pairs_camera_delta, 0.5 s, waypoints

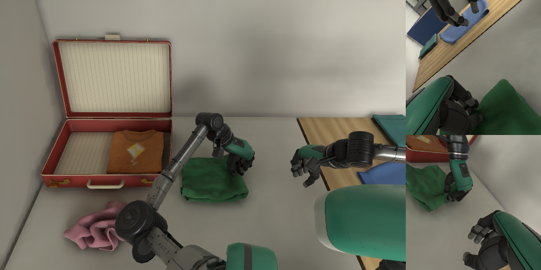R 271 117 855, -4 76 65, -38 -62 69, 24, tips 15 28 124, 21 67 126, 4 66 125, -13 67 122, -27 69 110. L 114 120 991, -4 76 65, -100 -1 -6, 1, tips 15 -34 124, 21 -49 125, 4 -49 126, -13 -47 121, -28 -49 109. Base. Camera 769, 4 -76 -65

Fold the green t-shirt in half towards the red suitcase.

R: position x=+0 y=+0 z=+0 grip=+1 thumb thumb_x=+0 thumb_y=-1 thumb_z=+0 index index_x=+0 index_y=+0 index_z=+0 middle middle_x=+0 middle_y=+0 middle_z=+0 ring ring_x=+0 ring_y=+0 ring_z=+0 little little_x=+0 little_y=+0 little_z=+0 | L: position x=-13 y=-33 z=-30 rotation rx=-0.2 ry=+0.4 rz=-0.5 grip=-1 thumb thumb_x=+5 thumb_y=-39 thumb_z=-19 index index_x=-3 index_y=+22 index_z=-11 middle middle_x=+1 middle_y=+13 middle_z=-7 ring ring_x=+0 ring_y=+0 ring_z=+0 | base forward=+0 left=+0 turn_left=+0.0
